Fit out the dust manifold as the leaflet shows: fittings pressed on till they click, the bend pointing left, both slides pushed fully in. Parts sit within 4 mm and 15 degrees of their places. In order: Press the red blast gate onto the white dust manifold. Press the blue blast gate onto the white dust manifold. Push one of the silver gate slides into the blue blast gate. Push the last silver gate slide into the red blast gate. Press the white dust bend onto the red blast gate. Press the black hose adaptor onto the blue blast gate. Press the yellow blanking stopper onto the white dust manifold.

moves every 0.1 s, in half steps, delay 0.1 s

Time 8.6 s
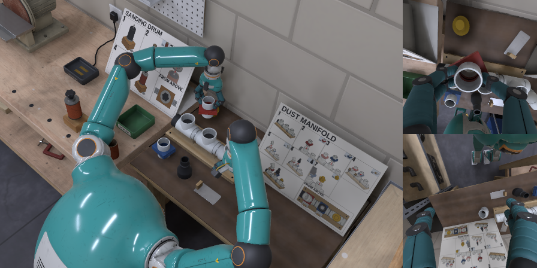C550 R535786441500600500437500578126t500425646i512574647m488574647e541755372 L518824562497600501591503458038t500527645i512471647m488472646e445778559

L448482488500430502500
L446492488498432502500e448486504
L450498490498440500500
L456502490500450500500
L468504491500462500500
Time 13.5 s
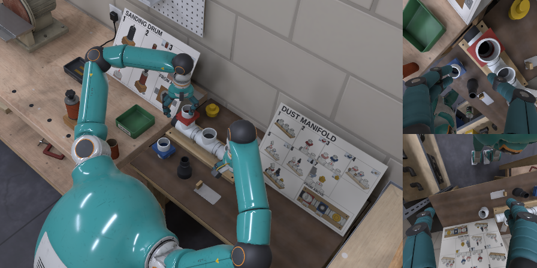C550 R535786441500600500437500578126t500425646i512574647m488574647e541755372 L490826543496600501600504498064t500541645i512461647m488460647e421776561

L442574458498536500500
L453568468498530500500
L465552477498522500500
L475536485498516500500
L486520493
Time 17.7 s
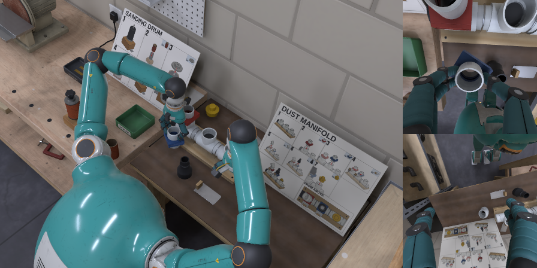C550 R535786441500600500437500578126t500425646i512574647m488574647e541755372 L492832532497600502567503426038t500529645i512473646m488474646e426777561

L566452508500566500500
L571460515500566500500
L575472521500566500500
L575482525500564498500e558502488
L567494526502556498500e550502488
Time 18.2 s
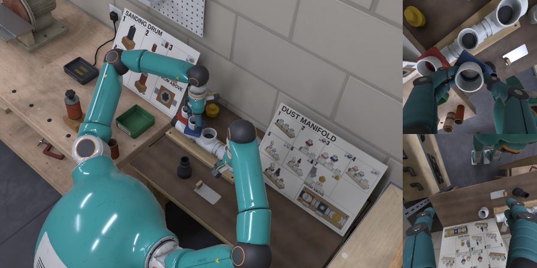C550 R535786441500600500437500578126t500425646i512574647m488574647e541755372 L512822536498600502511503401038t500529645i512473646m488474646e443776558

L557502522502548498500e544508490
L543506516500536500500e532510493
L526506511500522500500
L512500506502512498500
hold
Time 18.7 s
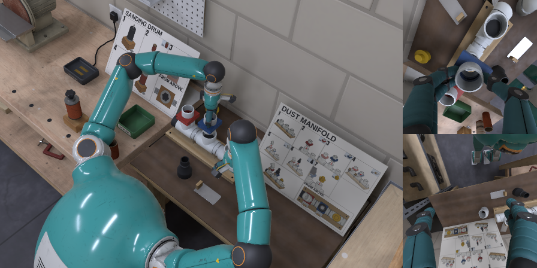C550 R535786441500600500437500578126t500425646i512574647m488574647e541756372 L522823540500600503482503402038t500529645i512473646m488474646e451778556

hold
L500500500
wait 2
L500512500500498500500
L498526500
L498534500
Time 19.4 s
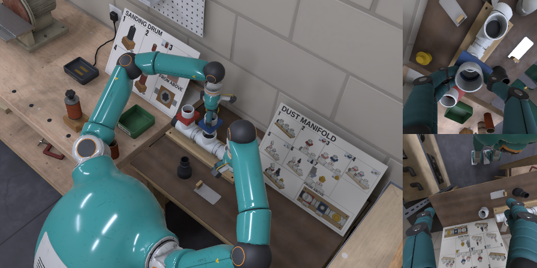C550 R535786441500600500437500578126t500425646i512574647m488574647e541756372 L522825540500600504483504402038t500529645i512473646m488474646e451779557

L500534500500500498500
L500534500
L500534500
L500534500
L500530500
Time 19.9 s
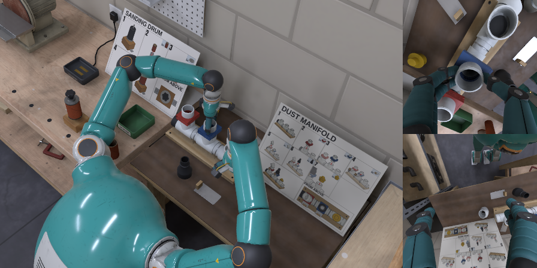C550 R535786441500600500437500578126t500425646i512574647m488574647e541756372 L522834540501600504483504402038t500529645i512473646m488474646e450782559

L500532502
hold
hold
hold
L502510502
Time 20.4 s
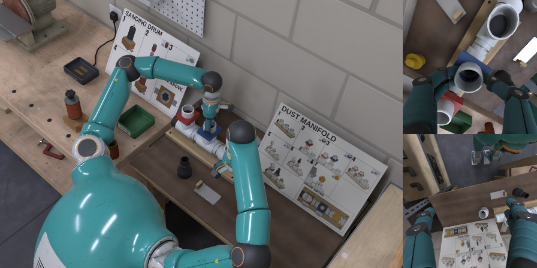C550 R535786441500600500437500578126t500425646i512574647m488574647e541756372 L521834540502600503483504402038t500528644i512472646m488473646e450783559

L502494502
L502492502
L500492500500500500500i500526491
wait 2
L502498500t500475491i500520494m500520494
L502500500t500491498i500507499m500507499
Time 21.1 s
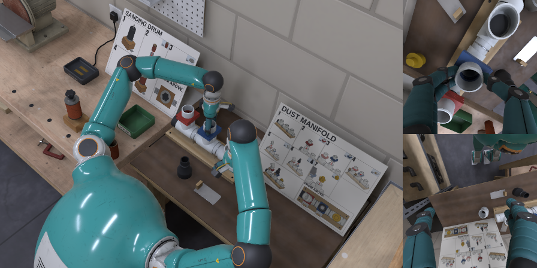C550 R535786441500600500437500578126t500425646i512574647m488574647e541756372 L521834540500600504483504402038t500529645i512473646m488473646e450783559

Lt500501500i500499500m500499500
Lt500502500i500498500m500498500
L500502500t500503500i500497500m500497500
L500502500t500503500i500496500m500496500
Lt500511500i500490500m500488499
Lt500509501m500490500
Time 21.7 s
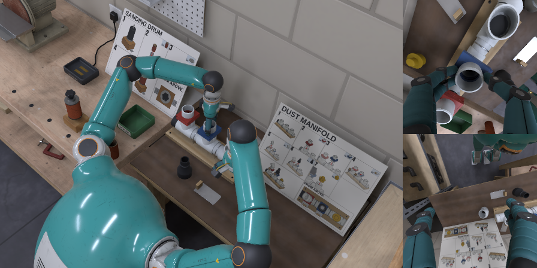C550 R535786441500600500437500578126t500425646i512574647m488574647e541756372 L522834540501600504483504402046t500533645i512470647m488470647e450783559

hold
Lt500502500
Lm500499500
L498502500i500499500
hold
hold
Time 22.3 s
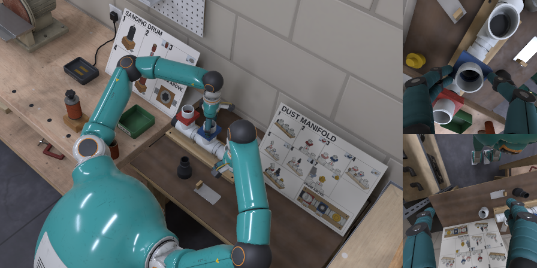C550 R535786441500600500437500578126t500425646i512574647m488574647e541756372 L521834540501600503483504402064t500541645i512461647m488460647e450783559

hold
L500478500e500484494
L500460500
L500468500
L500492500
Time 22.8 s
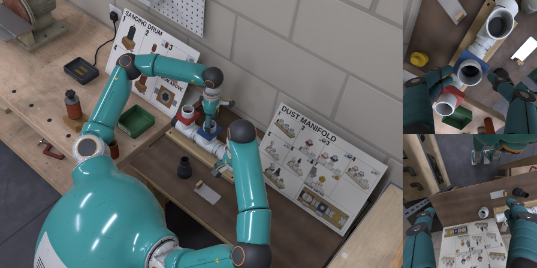C550 R535786441500600500437500578126t500425646i512574647m488574647e541755372 L521828540501600503483503402064t500541645i512460647m488460647e450780558

hold
hold
L524476497504512500500t500496500i500504500m500504500
L552458496506526498500t500488500i500512500m500512500
L576478499508540496500t500488500i500512500m500512500
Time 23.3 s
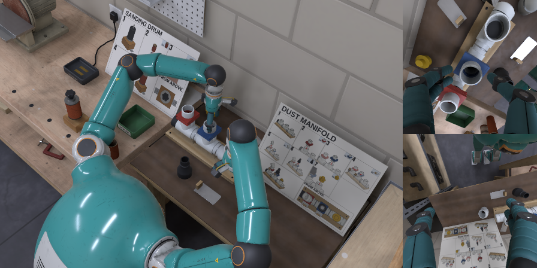C550 R535786441501600500437500578126t500425646i512574647m488574647e541755372 L527824540502600505474506404057t500538645i512464647m488463647e455779555

L586516507512550496500t500488500i500512500m500512500
L583546515512552496500t500497499i500503499m500503499
L573562519510550494500t500486496i500511497m500511497
L561576522510548492500t500498500i500501500m500501500
L549582520510546490500t500489497i500509498m500510498
